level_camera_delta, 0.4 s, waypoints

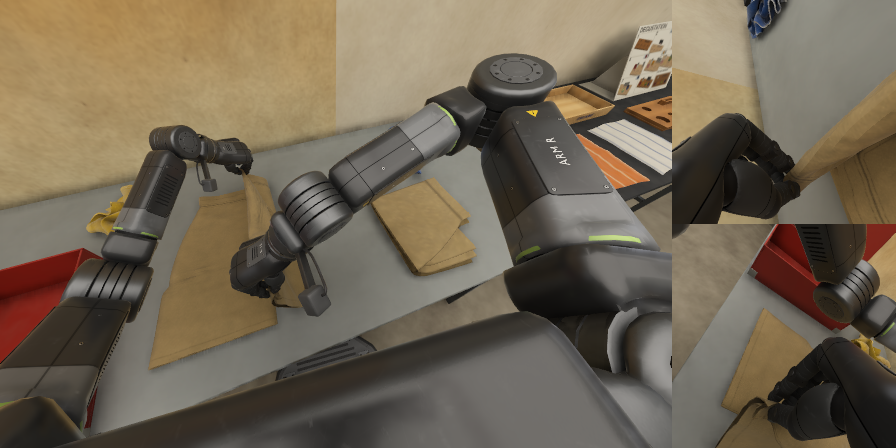R -122 411 132, 0 100 0, -98 0 -21, 0, tips 15 37 125, 22 51 126, 3 52 127, -13 47 122, -28 49 109. L -285 482 524, -23 90 37, -85 0 -53, 0, tips 15 -37 125, 22 -53 127, 4 -52 127, -12 -47 122, -28 -49 109. Base. Head -14 54. Camera 595, 1 83 56, 100 -1 0

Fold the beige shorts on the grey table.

R498500499500500500500t506545474i496475487m502485492r500500500l500500500 L498500500500500500499t506458476i496526488m501514492r500500500l500500500 B489592477
